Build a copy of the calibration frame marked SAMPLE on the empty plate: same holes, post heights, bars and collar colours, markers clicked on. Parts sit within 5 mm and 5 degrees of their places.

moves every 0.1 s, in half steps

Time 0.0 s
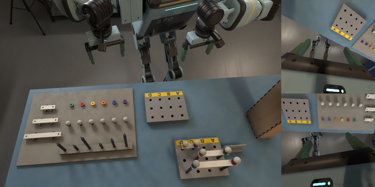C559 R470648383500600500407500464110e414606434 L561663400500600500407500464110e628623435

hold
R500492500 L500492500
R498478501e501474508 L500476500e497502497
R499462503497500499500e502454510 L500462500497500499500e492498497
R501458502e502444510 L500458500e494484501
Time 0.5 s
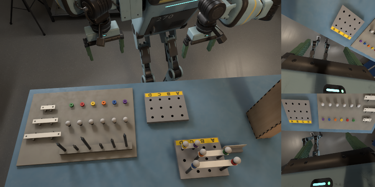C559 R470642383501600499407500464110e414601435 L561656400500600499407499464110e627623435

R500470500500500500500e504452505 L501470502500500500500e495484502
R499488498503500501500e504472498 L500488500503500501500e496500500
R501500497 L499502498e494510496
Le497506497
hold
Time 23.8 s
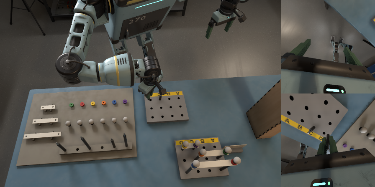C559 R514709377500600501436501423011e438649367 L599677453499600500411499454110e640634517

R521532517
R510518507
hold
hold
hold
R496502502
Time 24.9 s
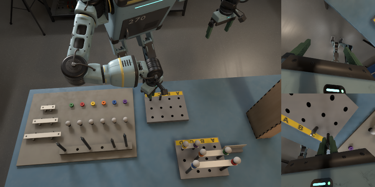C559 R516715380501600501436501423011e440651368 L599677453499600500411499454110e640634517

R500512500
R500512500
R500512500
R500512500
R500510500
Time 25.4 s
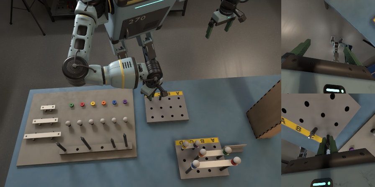C559 R515719380501600501436501423011e440653368 L599677453499600500411499454110e640634517

R500510500
R500510500
R500508500
hold
hold
R500502500500500500512
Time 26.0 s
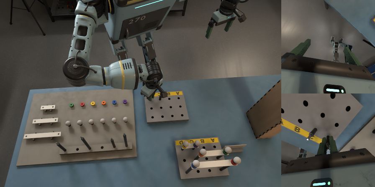C559 R516720380501600501436501423011e440654368 L599677453499600500411499454110e640634517

hold
hold
hold
R500486500
R500460500
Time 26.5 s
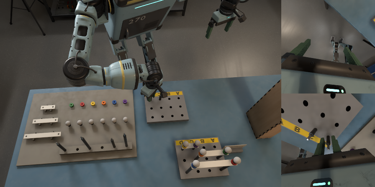C559 R516720380501600501436501423023e440654368 L599677453499600500411499454110e640634517

R500432500
R500410500e499452492
R476418495500496500519
R432450490500488500500
R397480489501482502500
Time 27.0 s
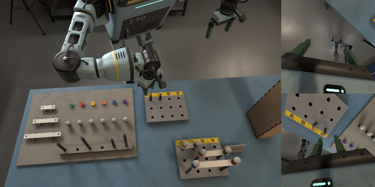C559 R509701379501600500440501420042e433644367 L599677453499600500411499454110e640634518

R387494487500480500500
R387502487500480500500
R388506488501480502500
R390508488501482502500e393484554
R389510486501482502500
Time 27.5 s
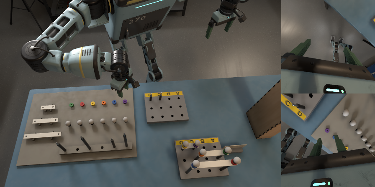C559 R479701376501600500455501411042e402642378 L599677453499600500411499454110e640634518

R387510487500480500500
R388512488501480502500
R390512488501480502500
R389514486501482502500
R387514487500482500500
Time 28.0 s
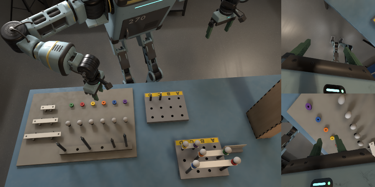C559 R449705372501600500472501404042e378638400 L599677453499600500411499454110e640634518

R388514488500480500500
R390514488500480500500
R389516486501480502500e466486572
R390518488501480502500e473488567
R390518488500480500500e480490559
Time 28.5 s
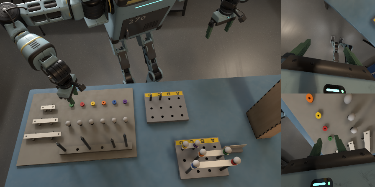C559 R419709369501600501490501401042e367633422 L599677453499600500411499454110e640634518

R390520488500480500500e485488550
R390524488500480500500e487492545
R399526490500482500500
R410528489499484503500
R433530492499488503500
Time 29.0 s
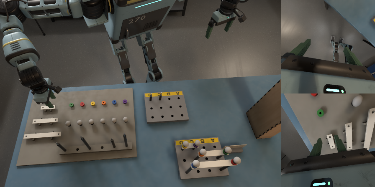C559 R391715366501600501507500400042e364630431 L599677453499600500411499454110e640634518

R456528495500492500500
R477522497
hold
R500502500
hold
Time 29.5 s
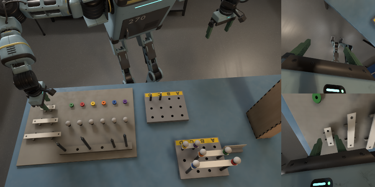C559 R385720366501600500510500401042e364630431 L599677453499600500411499454110e640634518

hold
R498508495500502500500
R494518492500504500500
R495522493
R499518498
R500512500
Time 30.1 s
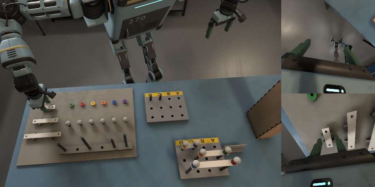C559 R384724364501600501508500400042e365631428 L599677453499600500411499454110e640634518

R500508500
hold
hold
R500500500500500500460
R500500500500500500460
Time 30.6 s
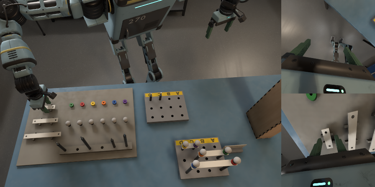C559 R384725364501600500508500400042e365631428 L599677453499600500411499454110e640634518

R500500500500500500462
hold
hold
hold
R500478500
R507456501e494498522
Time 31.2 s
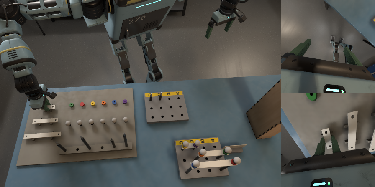C559 R384723364501600500508500400021e365631428 L599677453499600500411499454110e640634518

R542452506e496500515
R580462508e501504497
R601470510
R606476512
R606474512
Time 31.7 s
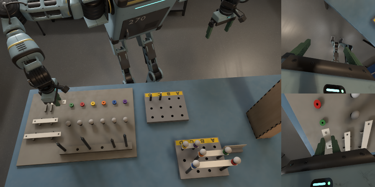C559 R404713367501600500509500400021e365631427 L599677453499600500411499454110e640634517

R607480514500500500500
R609482513
R609484513
R609484513
R608486511499500498500
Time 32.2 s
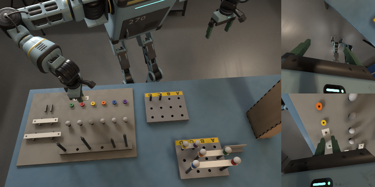C559 R433708370500600501509501400021e371635411 L599677453499600500411499454110e640634517

R609486513
R607486514e558516418
R609486513
R608486511
R608490516
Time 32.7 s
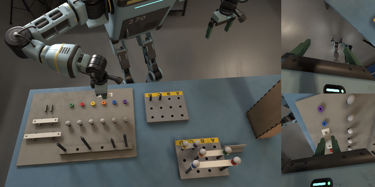C559 R462704373500600500509500400021e387640389 L599677453499600500411499454110e640634517

R609488513
R609488513
R609490513e603504441
R609492513
R609492513
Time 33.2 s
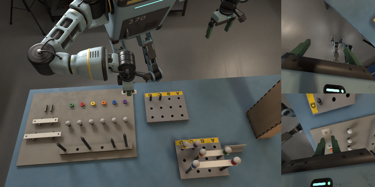C559 R488702376500600501509501400021e415642372 L599677453500600500411499454110e640634517

R609496515
R607500514497500499500
R597504512e599502487
R581508510
R558514507
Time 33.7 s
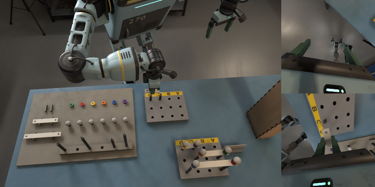C559 R518702380500600500509500400021e442644366 L599677453499600500411499454110e640634517

R533520505
R514514502
R504506500
hold
hold
hold
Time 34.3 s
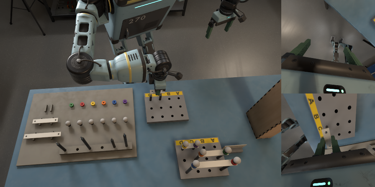C559 R523705380501600500509500400021e447646367 L599677453499600500411499454110e640634518

R496502500
R493506499
R493510499
R496510500
R498510501
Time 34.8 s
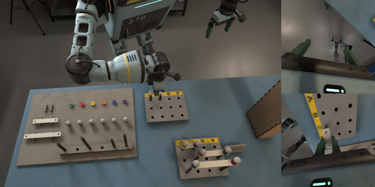C559 R521707380501600500509500400021e446647367 L599677453499600500411499454110e640634518

R500512500
R500512500
R501512502
R501510502
R502510499500498500500
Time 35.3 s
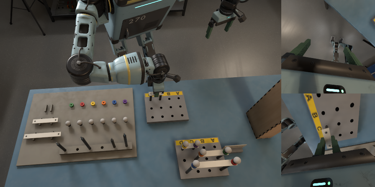C559 R521710381501600500509500400021e446649367 L599677453499600500411499454110e640634518

R501512497
R500512500500500500500
R498512501
R498512501
R500512500
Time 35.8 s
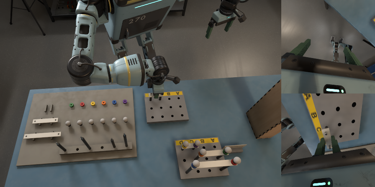C559 R521713380501600500509500400021e446650367 L599677453499600500411499454110e640634518

hold
hold
R500502500500500500512
hold
hold
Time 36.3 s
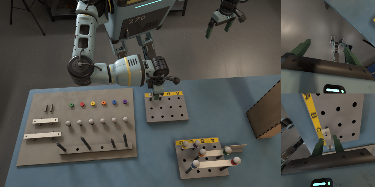C559 R522714380501600500509500400033e446651367 L599677453499600500411499454110e640634518

hold
hold
R500480500
R499454498
R499444498e499466494
R498450501500502500509
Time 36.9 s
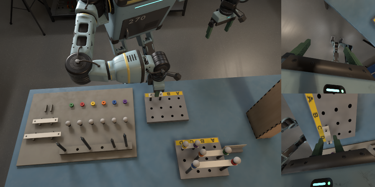C559 R521705380501600500509500400034e446647367 L599677453499600500411499454110e640634518

R480470500500512500500
R455490496500526500500
R439506496502534499500
R437510497502536499500
R437514497501536502500
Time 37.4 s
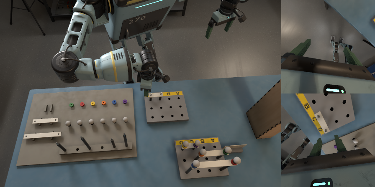C559 R508704380501600500483501402042e434646367 L599677453499600500411499454110e640634518

R437516497501536502500
R437520495500536500500
R437522495500536500500e436500518
R437526497502534499500
R439532496502534499500
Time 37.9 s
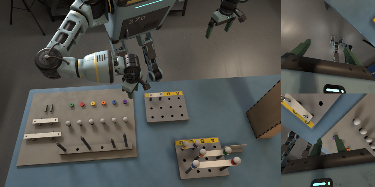C559 R491710379501600501451501413042e417647372 L599677453499600500411499454110e640634518

R444540496501532502500
R453548497500526500500
R469546499500516500500
R485540500500508500500
R496524500500504500500
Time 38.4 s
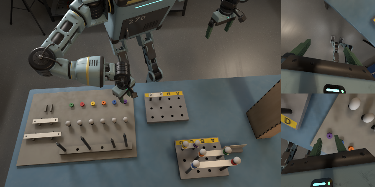C559 R482721378501600501437501422042e407651377 L599677453499600500411499453110e640634518

hold
hold
R497510497
R493522494
R496526495
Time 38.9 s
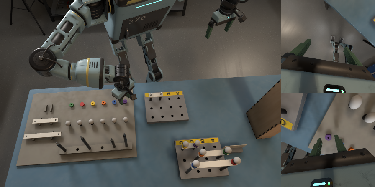C559 R482724377501600501436501423042e406652377 L599677453499600500411499454110e640634518

R499524498
R500518500
R500510500
R500504500
hold
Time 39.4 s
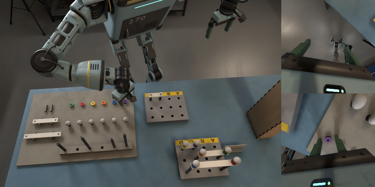C559 R482728377501600501437501423042e407654378 L599677453499600500411499454110e640634518

hold
R500500500500500500460
R500500500500500500460
R500500500500500500463
hold
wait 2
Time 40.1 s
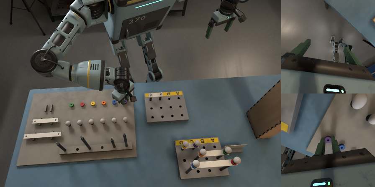C559 R482728377501600501437501423021e407654378 L599677453499600500411499454110e640634517

R500476500
R504450498e498472495
R524430500
R547426503
R570434504
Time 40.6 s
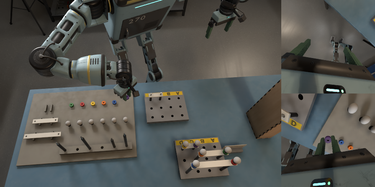C559 R487714378501600501437501423021e410649375 L599677453499600500411499454110e640634518

R585448504
R596460504
R598468505e600488473
R600474504
R598478505
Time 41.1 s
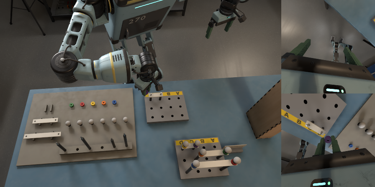C559 R511704378500600501437501423021e435646367 L599677453499600500411499454110e640634517

R592486505
R576496504497500499500
R554510503
R531518501
R513514501
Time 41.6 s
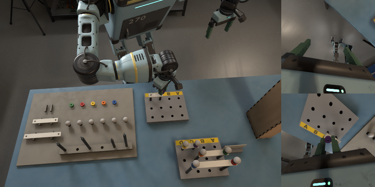C559 R529703379501600501437501423021e453648367 L599677453499600500411499454110e640634517

hold
hold
hold
R497502503
R493504505
R492506508
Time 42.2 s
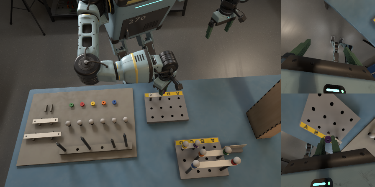C559 R529705380501600500437501423021e453648367 L599677453499600500411499454110e640634518

R491506509
R492506506
R496508502
R500510500
R500512500
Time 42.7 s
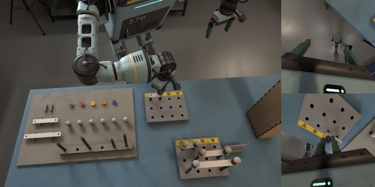C559 R528707381501600500437501423021e452649367 L599677453499600500411499454110e640634518

R500512500
R500512500
R500512500
R500512500
R500510500
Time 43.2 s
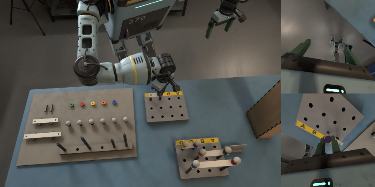C559 R528710381501600500437501423021e452651368 L599677453499600500411499454110e640634518

R500510500
R500510500
R500508500
hold
hold
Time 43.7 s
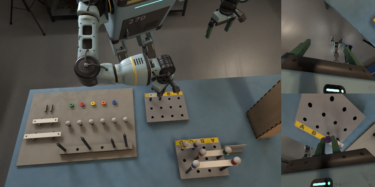C559 R528712381501600500437501423021e452652368 L599677453499600500411499454110e640634518

R500502500501500502512
hold
R500502500500500500500
hold
R500490500
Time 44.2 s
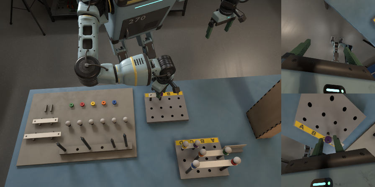C559 R528712381500600501437501423033e452652368 L599677453499600500411499454110e640634517

R500466500e500476496
R488448499500500500509
R456446495
R425460494
R404482490
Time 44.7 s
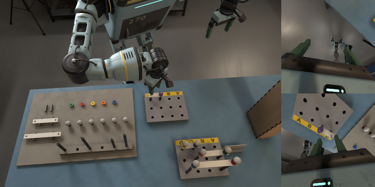C559 R517701380501600500437501422042e443646367 L599677453499600500411499454110e640634518

R395502490
R393512490e387492517
R393516490
R393518490503500501500
R393522490
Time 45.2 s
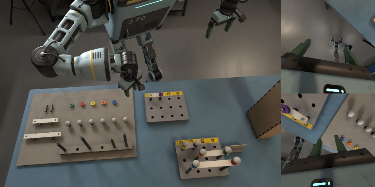C559 R491704378501600501437501422042e414645373 L599677453499600500411499454110e640634518

R393522490
R393522490
R396522491
R396526491
R396530491
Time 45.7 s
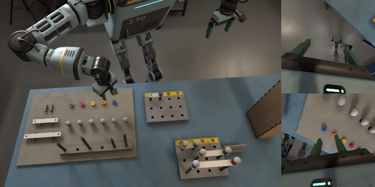C559 R459711376501600501437501422042e387643390 L599677453499600500411499454110e640634518

R401532489
R415536491
R434536494
R459534496
R479526498
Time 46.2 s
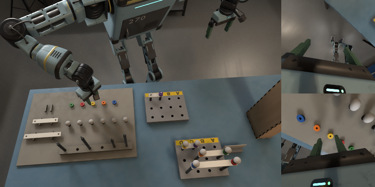C559 R442719374501600501437501423042e376639404 L599677453499600500411499454110e640634518

R491514500
hold
hold
hold
R497512497
R495522493
